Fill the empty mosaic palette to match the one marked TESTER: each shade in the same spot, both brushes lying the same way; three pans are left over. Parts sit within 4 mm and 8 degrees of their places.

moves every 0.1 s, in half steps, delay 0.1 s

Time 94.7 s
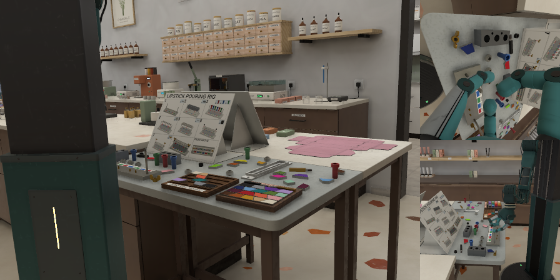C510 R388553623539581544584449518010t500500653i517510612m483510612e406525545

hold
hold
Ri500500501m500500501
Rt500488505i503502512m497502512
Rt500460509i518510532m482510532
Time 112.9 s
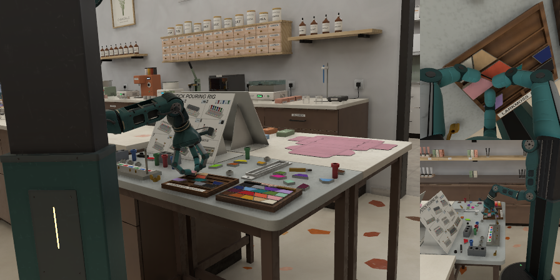C510 R486582556524595481484485403024t500475637i511506632m480511636e412529518

Rm508494496
hold
R500504500500502498500m507494495
R500508498500504498500m507494495
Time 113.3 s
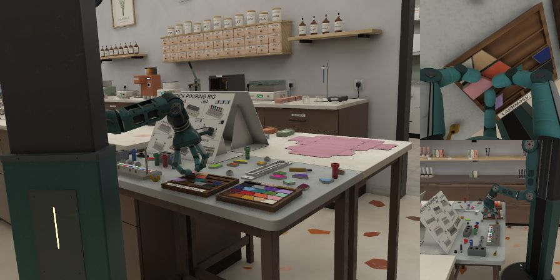C510 R487582556525595481483485403023t500475637i511506632m480511637e412529518

R498510498500504500500m507494495
R498508500t500506497m506496496
Rt500502499m502498499
Rt500499500m499500500
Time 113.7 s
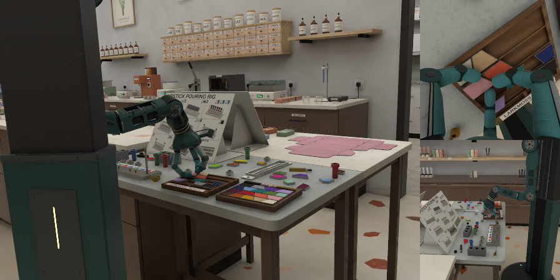C510 R486584556524595480481485403024t500476637i511506632m480511637e412529517

Rt500498500i501501500m499501500
Rt500497500i502501500m498501500
Rt500496500i503502500m497502500
Rt500494501i507504502m496502500
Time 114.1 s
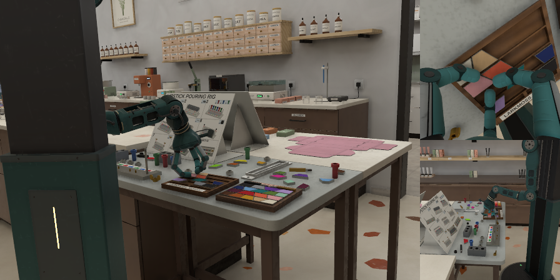C510 R486584556524595480481485403028t500473636i513507632m478513637e412529517

Ri509505503
Ri508505503
Rt500498500m500500499
Rt500499500i503502502
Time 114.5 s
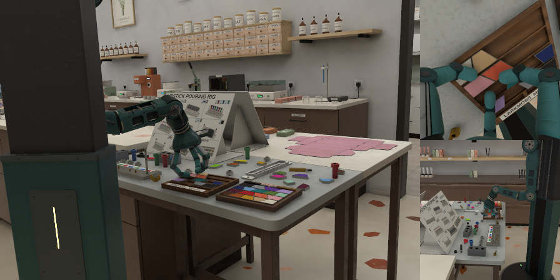C510 R486584556524595481481485403039t500470636i522513635m476514637e412529517

R500500500
R500498500t500500501
hold
Rt500502500
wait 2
R501478506500494500500t500502500
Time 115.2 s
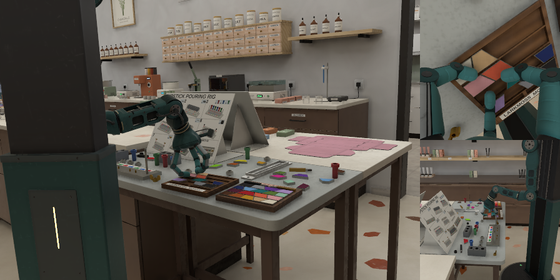C510 R486584556524595480481485403039t500471637i523513636m476514636e412529517

R500454514500484502500t500503500i498499500m502499500
R501440534501464506500t500505500i496498500m504498500
R502438554499442508500t500505500
R502458570497424509500t500504500i496498500m504498500
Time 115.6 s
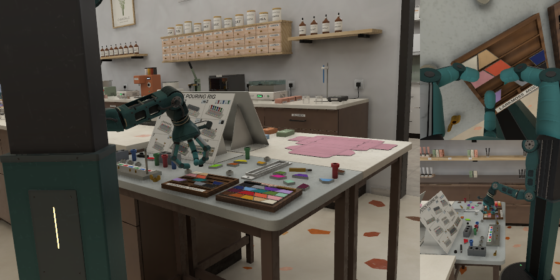C510 R486574561525596486501485401033t500475637i521512636m478512636e418529521

R500484579495414509500t500503500m503498500
R498498581498410500500t500500499i498499499m502499499
R496500581503410491500t500502498i495497497m505497497
R491500578506410483500t500499500i499500500m501500500
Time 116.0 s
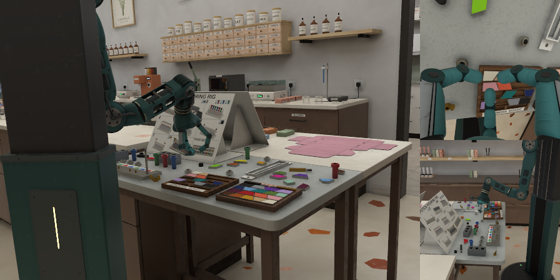C510 R486570576528596498554483417026t500478636i518510636m482511636e427529527

R491500576506412475500t500502499i498499499m502499499
R489500574503412469500t500501501i502501502m498501502
R487500573499414468500
R484500571493416467500
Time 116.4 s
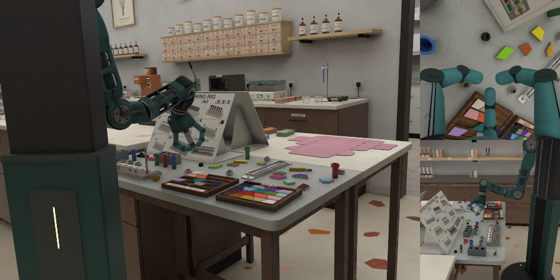C510 R484570596538589526591468474023t500480636i516510636m483510636e431527534

R482500571489418465500
R478500570483420466500
R474500567479420467500
R469500563477422467500
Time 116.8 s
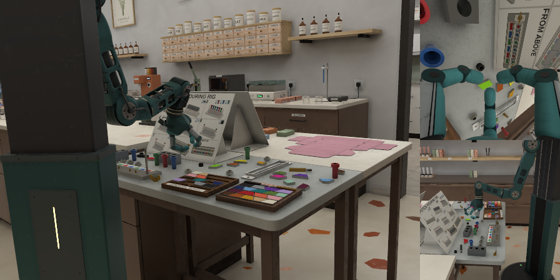C510 R481570610540583540581448526024t500480636i517510637m482510636e433526540

R467500564477422467500
R464500560477422465500
R460500557479422465500
R456498555475420469500
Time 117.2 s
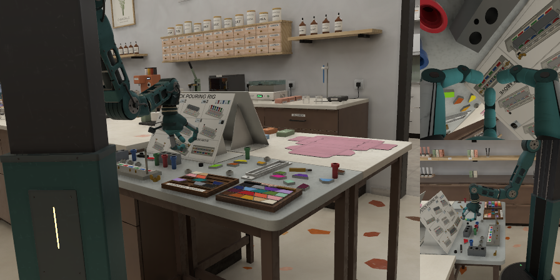C510 R474570624534581548536442573024t500480636i517510637m482510636e432523550

R454496555472418474500
R449498554468418478500
R447500550467416483500
R443500549468414487500
